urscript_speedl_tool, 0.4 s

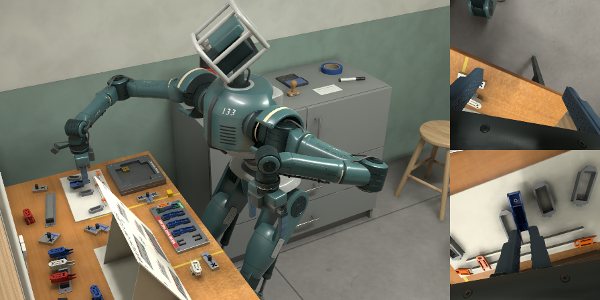R -534 1085 1681, 0 100 0, -33 0 94, 14. L 94 965 1248, 0 100 0, 62 0 -78, 110. Base. Camera 1942, -1 50 86, 100 2 0

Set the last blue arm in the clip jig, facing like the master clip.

speedl(in_tool([-0.103, -0.145, -0.058, 0.01, -0.01, -0.04]), a=5) # right
rq_move(227) # right
speedl(in_tool([0.000, 0.000, 0.000, 0.00, 0.00, 0.00]), a=5) # left
rq_move(0) # left
set_base([0.000, 0.000, 0.000])
